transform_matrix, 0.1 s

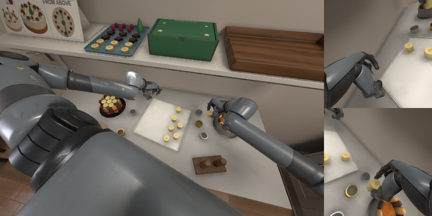R 543 -47 127, 1 0 -100, 85 53 1, 17, tips 17 22 124, 25 68 126, 6 44 72, -13 40 63. L 490 319 107, 0 -1 -100, -97 26 0, 19, tips 17 -22 108, 26 -71 109, 6 -44 75, -13 -40 67. Base. Head 30 56. Camera 112 35 660, 48 28 -83, 50 -87 0
right matrix: -0.530 0.848 0.011 0.543 0.848 0.530 -0.001 -0.047 -0.006 0.009 -1.000 0.127; gripper: 0.017; thumb: 0.017 0.022 0.124; index: 0.025 0.068 0.126; middle: 0.006 0.044 0.072; ring: -0.013 0.040 0.063
left matrix: -0.262 -0.965 -0.002 0.490 -0.965 0.262 -0.006 0.319 0.007 0.000 -1.000 0.107; gripper: 0.019; thumb: 0.017 -0.022 0.108; index: 0.026 -0.071 0.109; middle: 0.006 -0.044 0.075; ring: -0.013 -0.040 0.067
base: 0.000 0.000 0.000
head: 0.525 0.976

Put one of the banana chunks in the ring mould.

right matrix: -0.567 0.824 0.003 0.564 0.824 0.567 -0.005 -0.106 -0.006 0.000 -1.000 0.132; gripper: 0.003; thumb: 0.018 0.025 0.123; index: 0.025 0.064 0.125; ring: -0.013 0.040 0.064
left matrix: -0.261 -0.965 -0.002 0.490 -0.965 0.261 -0.006 0.320 0.007 0.001 -1.000 0.106; middle: 0.006 -0.044 0.074; ring: -0.013 -0.040 0.066
